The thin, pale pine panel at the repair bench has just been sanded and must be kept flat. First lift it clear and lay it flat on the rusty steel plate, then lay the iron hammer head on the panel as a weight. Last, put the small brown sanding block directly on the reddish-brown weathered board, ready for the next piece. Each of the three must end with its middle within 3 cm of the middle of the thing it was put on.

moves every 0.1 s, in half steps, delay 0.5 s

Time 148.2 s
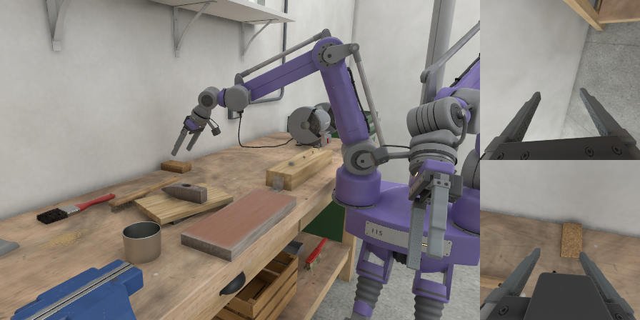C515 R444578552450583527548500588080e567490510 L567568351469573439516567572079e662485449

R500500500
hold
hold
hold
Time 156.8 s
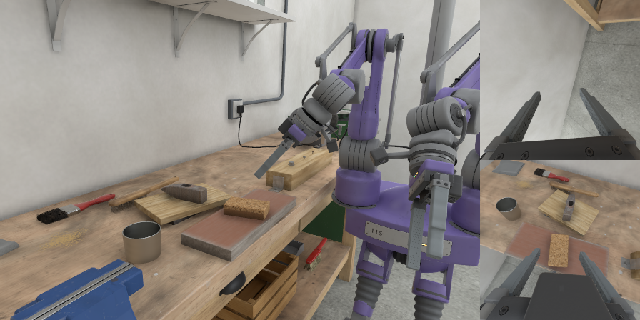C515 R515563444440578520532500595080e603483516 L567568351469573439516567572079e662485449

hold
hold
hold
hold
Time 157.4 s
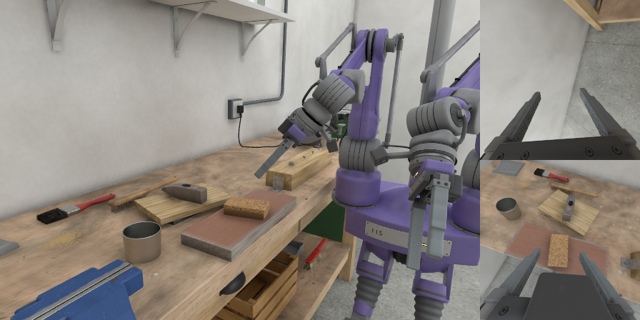C515 R515563444440578520532500595080e603483516 L567568351469573439516567572079e662485449

done
